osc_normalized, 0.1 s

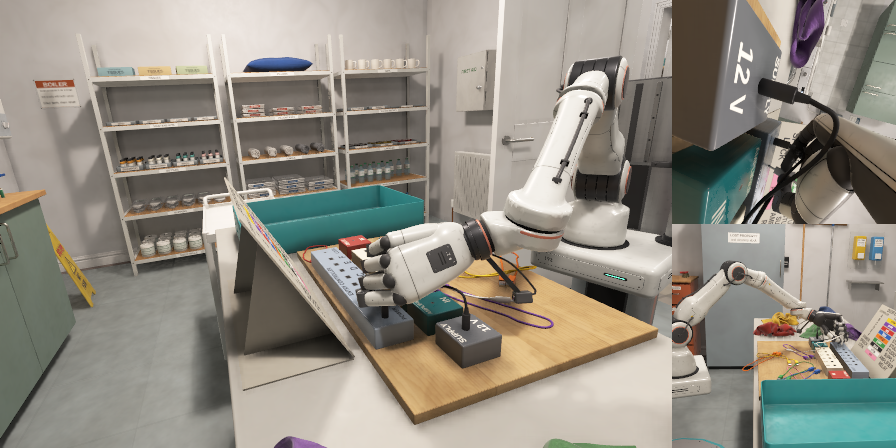R 838 -61 87, 13 -89 -43, 99 15 -2, 0, tips 23 53 154, 26 79 156, 9 64 89, -14 62 79, -32 60 72. Base. Camera 1209 407 388, -53 -80 -29, -82 57 -6

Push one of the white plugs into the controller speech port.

[0.000, 0.000, -0.004, 0.000, 0.000, 0.000, 1.00, 0.006, 0.011, -0.007, 0.005, -0.014, -0.005, 0.000, 0.000, 0.000, 0.000, 0.000, 0.000, 0.000, 0.000, 0.000, 0.000, 0.000, 0.000]
